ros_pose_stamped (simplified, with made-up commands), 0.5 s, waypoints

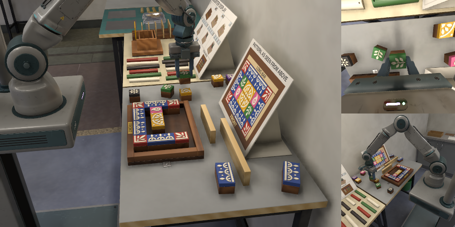R 554 226 93, 0 0 -100, 100 2 0, 40. Base. Camera 393 -972 640, 7 85 -52, 99 -10 -3
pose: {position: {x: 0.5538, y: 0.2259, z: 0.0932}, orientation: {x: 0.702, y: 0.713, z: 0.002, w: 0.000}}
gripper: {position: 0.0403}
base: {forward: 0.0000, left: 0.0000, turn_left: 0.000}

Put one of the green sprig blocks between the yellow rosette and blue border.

pose: {position: {x: 0.4830, y: 0.0461, z: 0.1070}, orientation: {x: 0.703, y: 0.711, z: 0.001, w: -0.001}}
gripper: {position: 0.0303}
